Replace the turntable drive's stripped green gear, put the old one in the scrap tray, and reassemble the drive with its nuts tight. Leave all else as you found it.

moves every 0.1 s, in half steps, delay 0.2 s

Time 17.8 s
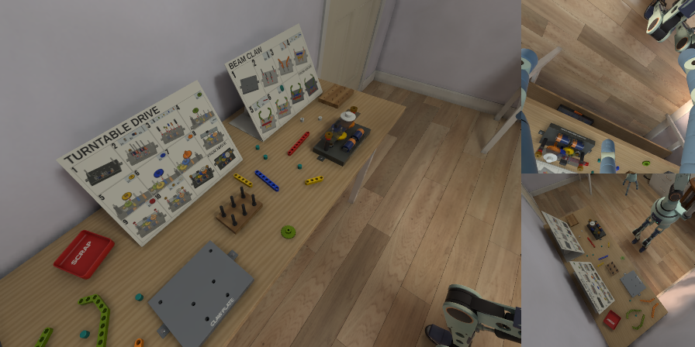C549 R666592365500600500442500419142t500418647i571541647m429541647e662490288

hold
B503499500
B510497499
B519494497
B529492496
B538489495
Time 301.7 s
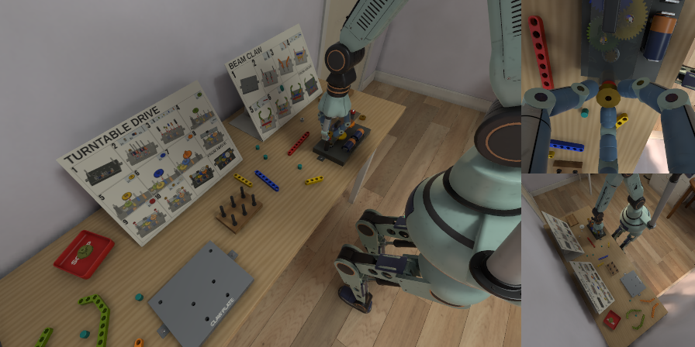C549 R549632406500600500535500406021t500481646i517509646m484509645e583496373

R500500500500608500500t500507497i489495495m508495496
R500498500500610500500t500508497i488495494m510494495
R500498500500610500500i487494494
R500500500498610500500t500508496
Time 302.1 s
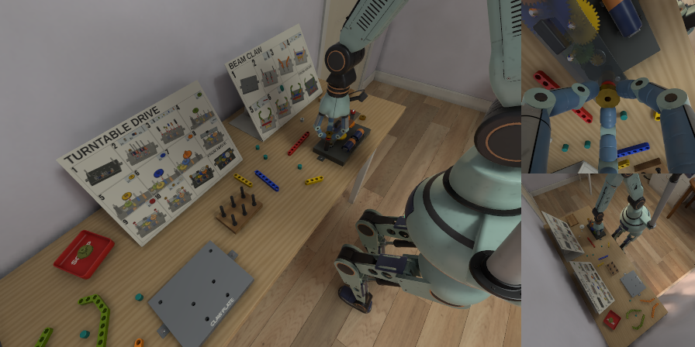C549 R549632406500600500456500410021t500481646i516509646m484509645e583496373

R500498500498610500500m511494494
R500498500500610500500
R500500498500608500500
R500498498500608500500
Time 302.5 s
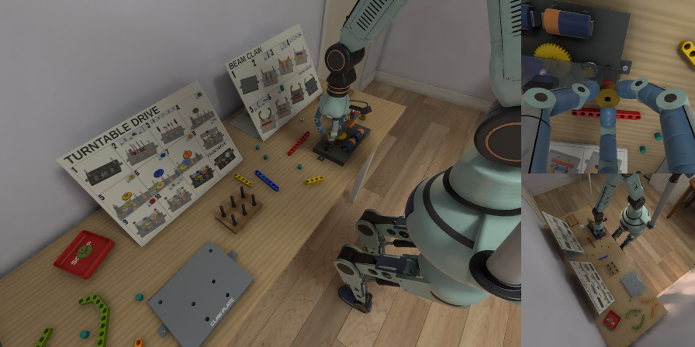C549 R549632406500600500404500471020t500481645i516509646m484509645e583496373

R500498500500608500500
R500500500500610500500
R500498500500610500500
R500498498500610500500
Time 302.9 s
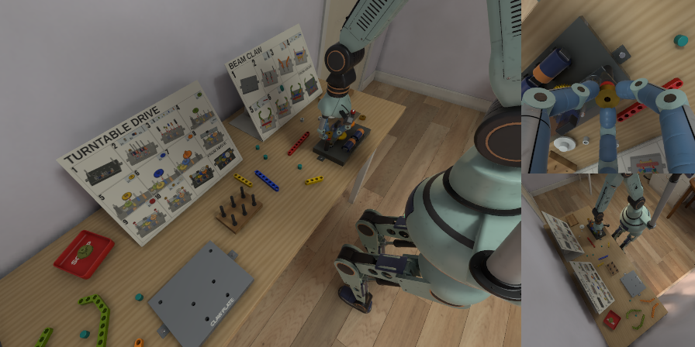C549 R549633406500600500413500550020t500481645i515509646m484509645e583497373

R500500498500608500500
R500498498498610500500
R500498498499610502500
R500500500500610500500
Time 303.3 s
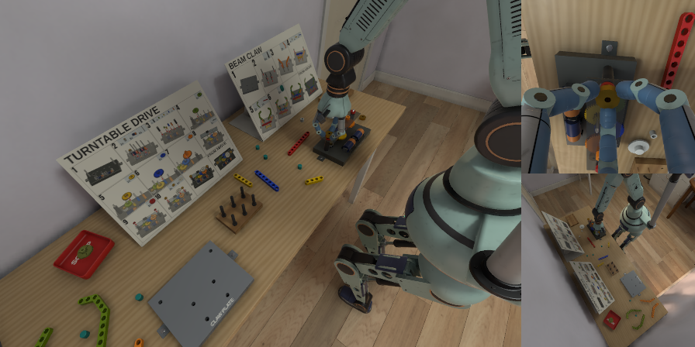C549 R549632406500600500489500599020t500482645i515509646m484510645e583497373

R500498500500608500500t500507497i489494494m512492493
R500498498500608500500
R500500498500608500500
R500498498500608500500
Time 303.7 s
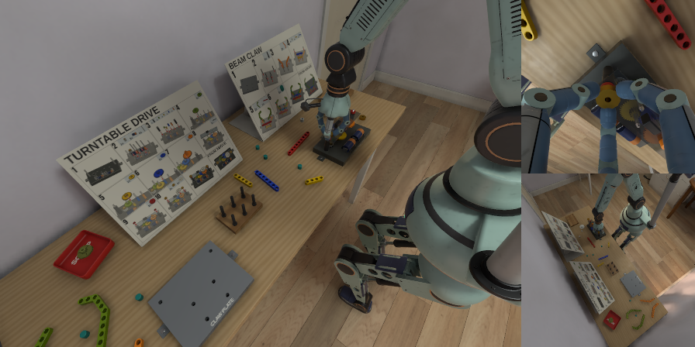C549 R550633406500600500557500582020t500482645i516509646m484509645e583497373

R500498498500608500500
R500500500500610500500
R500498500500608500500i487495493m511493494
R500498500500612500500
